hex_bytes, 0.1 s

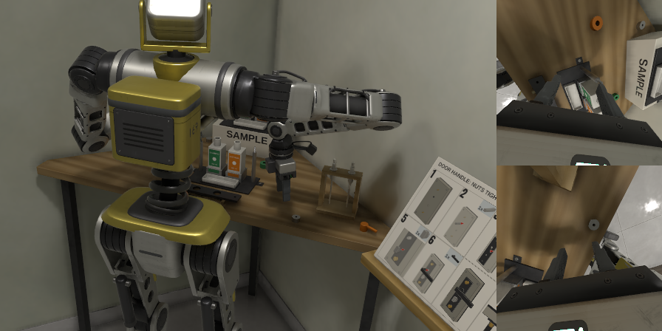R 137 772 1361, 11 99 3, 24 0 -97, 48. L -154 709 1571, 13 95 29, 71 -30 64, 68. Base. Camera 848, 2 45 89, 100 -5 0

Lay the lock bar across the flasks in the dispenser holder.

86788386480779884C9037297BF85E8667BF74D620800800800
